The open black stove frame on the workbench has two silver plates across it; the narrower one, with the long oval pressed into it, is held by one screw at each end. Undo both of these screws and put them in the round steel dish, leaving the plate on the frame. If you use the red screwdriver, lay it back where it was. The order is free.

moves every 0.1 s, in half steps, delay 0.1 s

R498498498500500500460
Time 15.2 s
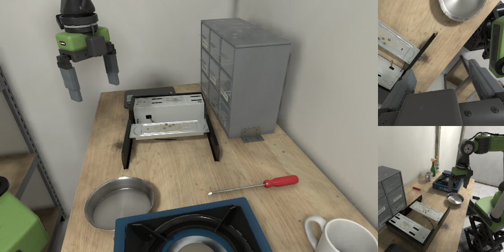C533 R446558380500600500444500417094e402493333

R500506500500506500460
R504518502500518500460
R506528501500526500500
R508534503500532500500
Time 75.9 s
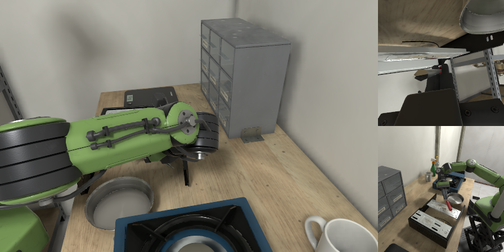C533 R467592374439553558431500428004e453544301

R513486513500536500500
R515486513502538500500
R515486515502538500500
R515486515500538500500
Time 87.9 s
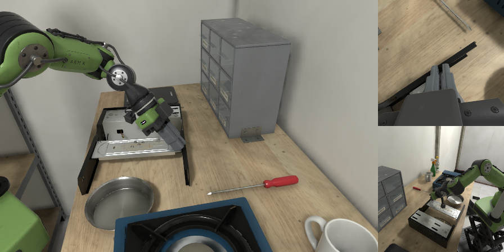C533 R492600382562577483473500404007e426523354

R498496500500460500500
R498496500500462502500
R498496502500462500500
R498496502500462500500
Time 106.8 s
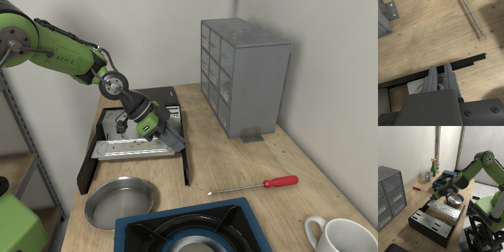C533 R492600382564577494489501401013e426518348

R497498494500538500500
R498498496498538500500
R498498496498530498500
R496498498500514498500
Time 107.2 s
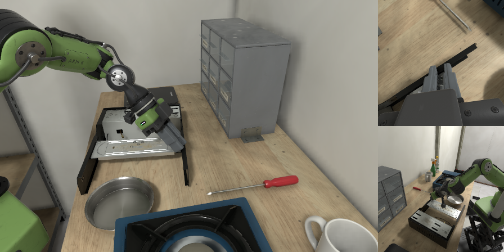C533 R492600382560577476463500407013e425526358

hold
hold
hold
hold
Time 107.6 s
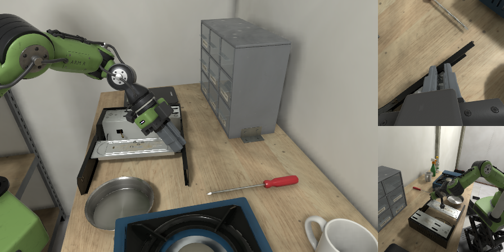C533 R492600382560576476462500408013e424526358

R498498500500500500487
hold
hold
hold
R500496498500498500500
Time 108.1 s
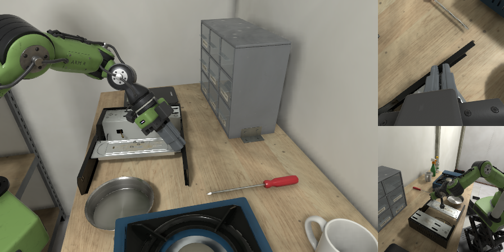C533 R492600382560577476462500408007e424526358

R500496498500484500500
R500496500500468500500
R498496500500462500500e516466452
R498496500500462500500
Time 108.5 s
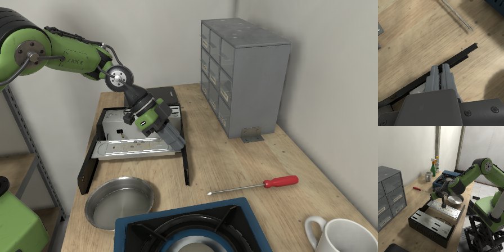C533 R492600382563577485477500403007e426520351

R498496502500462500500
R498496502500462500500
R498496502500462500500
R498496502500460500500
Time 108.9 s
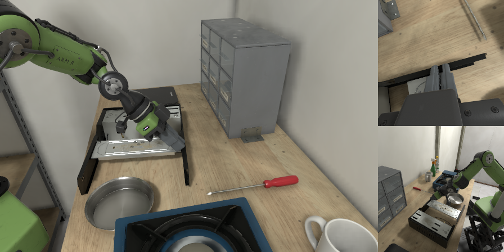C533 R492600383564577504506500400007e428514341

R498496502500460500500
R496496500500462498500
R496496500500462498500
R496496500498462500500
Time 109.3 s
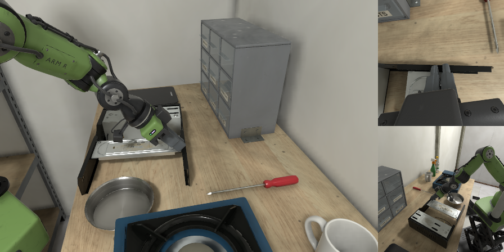C533 R492600384561576523535500406007e430511332

R496498502498462500500
R496496502500464500500
R496496500500478500500
hold
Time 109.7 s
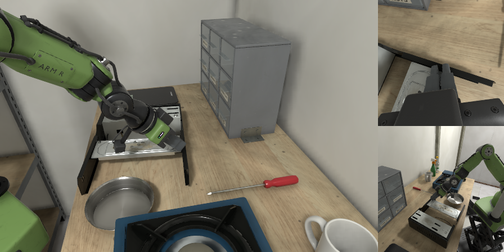C533 R492600384552577538559501419007e433510324

hold
R498496500500500498510
R498496500500500500506
hold
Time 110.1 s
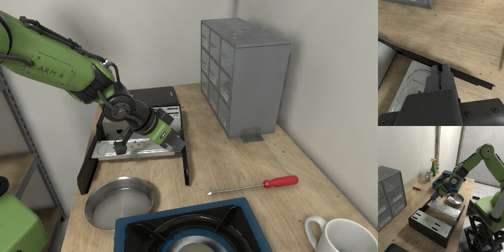C533 R492600384552577538560500420008e432510325

hold
R498498498
hold
R498498498500502500500
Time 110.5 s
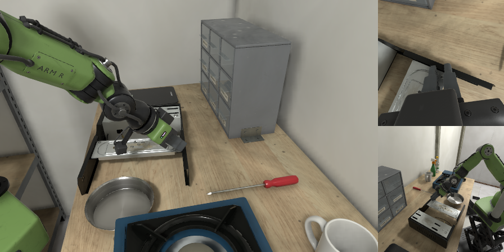C533 R492600384552577538559500420013e432510324

R498498498500516500500
R498498498500532498500
R498498498500538498500
R498498496500540500500
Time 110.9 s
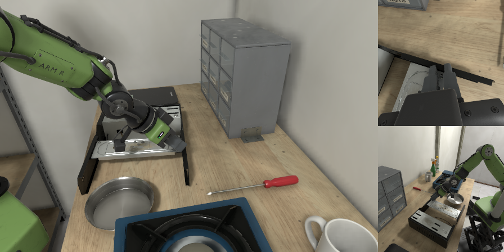C533 R492600384557577530546500411013e431511330

R499498494500540500500
R499496494500538500500
R498496496500538500500
R498498496500540498500
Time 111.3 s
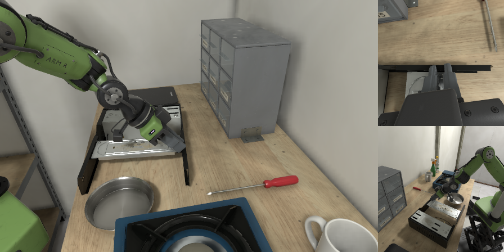C533 R492600383563577512519501402013e428513340

R498498496498540498500
R498498496498538500500
R497496494500538500500
R497498494500540500500
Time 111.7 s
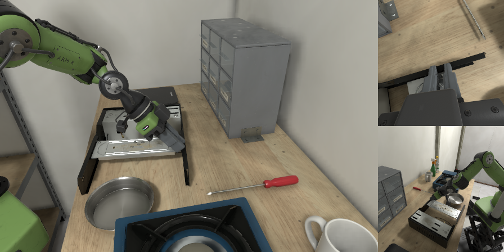C533 R492600382564577493489500401013e427519349

R498498496500540500500
R498498496500536498500
R498498496500522498500
hold
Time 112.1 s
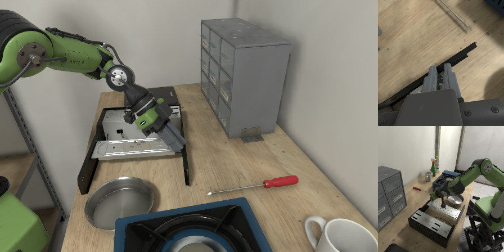C533 R492600382560577476463500407013e425526358

R498496498
hold
R498496500500500500487
hold
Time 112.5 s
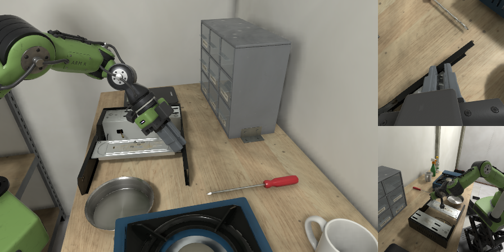C533 R492600382560577476462500408013e425526358

R498498498
hold
hold
hold
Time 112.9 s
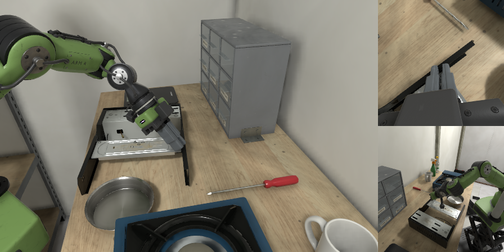C533 R492600382560577476461500408007e425526358

R500498498500496500500
R500498498500484500500
R500498500500470500500
R498498500500462500500
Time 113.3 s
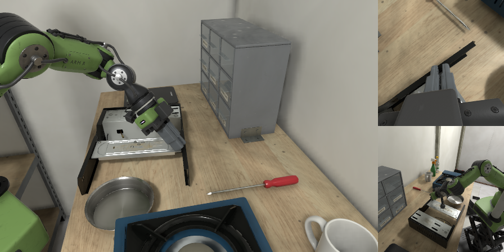C533 R492600382562576481469501405007e426522354

R498498500498460500500
R498498500498462500500
R498498500500462502500
R498498502500462502500
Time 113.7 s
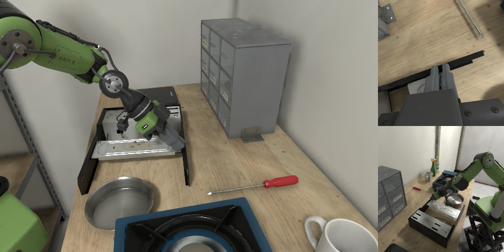C533 R492600383565576499499500400007e427515344

R498498502498462500500
R498498502498462500500
R496498502500462500500e516490452
R496498500500462500500
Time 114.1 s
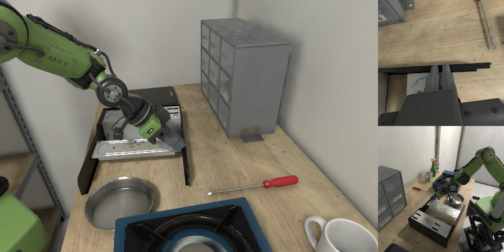C533 R492600383562577518528500404007e430511334

R496498500500460500500
R496498502498462500500
R496498500498464500500
R498498500500478500500
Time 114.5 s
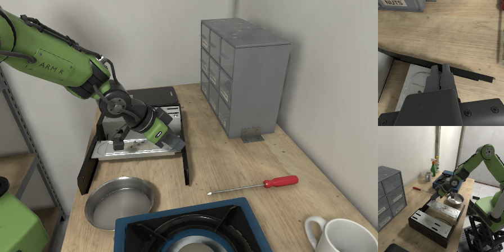C533 R492600384554577535554500416007e432510325

hold
hold
hold
hold
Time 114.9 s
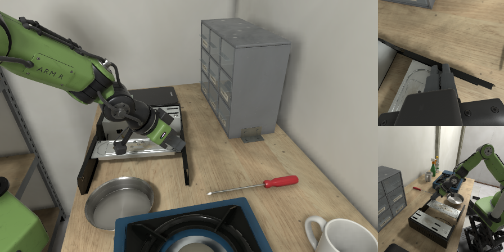C533 R492600384551577538559500420007e433510324

R498498500500500498510
R498498500500500498506
R498498500500500500500
hold
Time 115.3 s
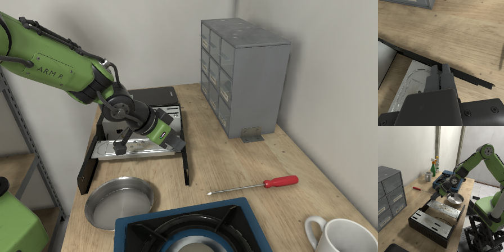C533 R492600384552576538559500420015e433510324

R498496498
R498496498
R498496498500508500500
R498498498500524500500
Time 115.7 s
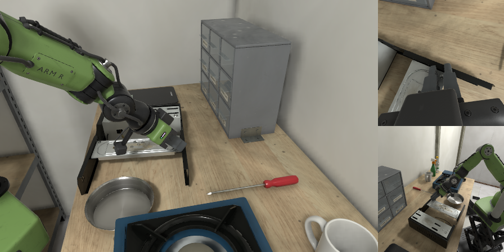C533 R492600384552577538559500419013e432510325

R500498498500536500500
R500498498500540500500
R498498496500538498500
R497496494498538498500
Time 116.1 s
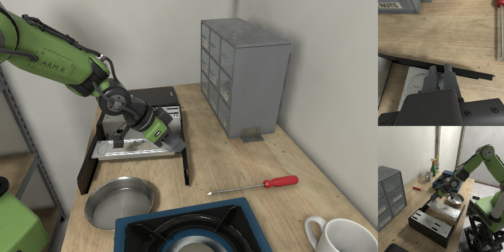C533 R492600384560577524536501407013e430511333

R497496494498540500500
R498498496500540500500
R500498496500540500500
R500496496500538498500
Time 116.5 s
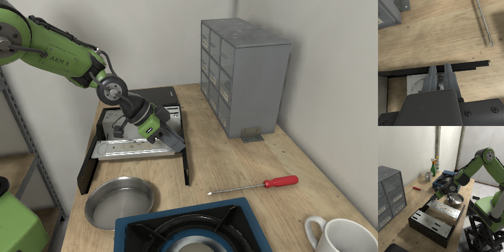C533 R492600383564577505508500400013e428515343

R498498496500538498500
R498498496500540500500
R498498496498540500500
R497498494498538500500
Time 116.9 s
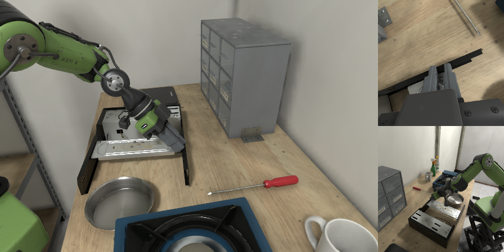C533 R492600382562577486478500402013e426522354

R496498496500528500500
R498496496500514498500
hold
hold
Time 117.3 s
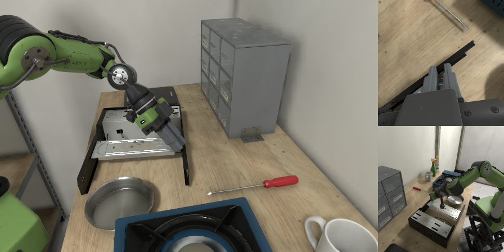C533 R492600382559577475462500408013e425527358

hold
R498498500
R498498500500500500487
hold
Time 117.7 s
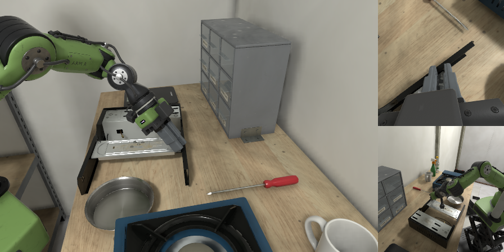C533 R492600382559576475462500408013e425527359

hold
hold
hold
hold
